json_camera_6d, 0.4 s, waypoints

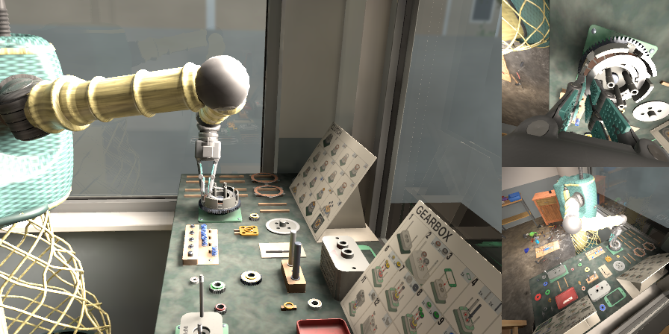R -143 63 1422, -4 100 3, 99 4 10, 11. Base. Camera 640, 3 -94 -33
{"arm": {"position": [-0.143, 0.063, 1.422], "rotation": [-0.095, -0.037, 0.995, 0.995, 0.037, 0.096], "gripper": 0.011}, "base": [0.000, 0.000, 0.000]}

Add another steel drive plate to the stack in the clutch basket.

{"arm": {"position": [-0.144, 0.063, 1.422], "rotation": [-0.095, -0.037, 0.995, 0.995, 0.036, 0.096], "gripper": 0.026}, "base": [0.000, 0.000, 0.000]}
